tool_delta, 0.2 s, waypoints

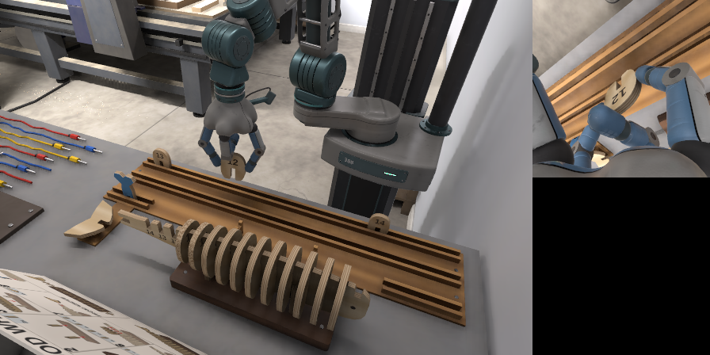R -63 463 629, 0 100 0, -21 0 -98, 84, tips 0 -126 136, 38 0 161, 0 -23 98, -34 0 159. Base. Camera 578, 2 63 78, 100 -3 0

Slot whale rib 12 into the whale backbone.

R492544482500500467499t500500500i486500496m500500501r515500495 B500500500
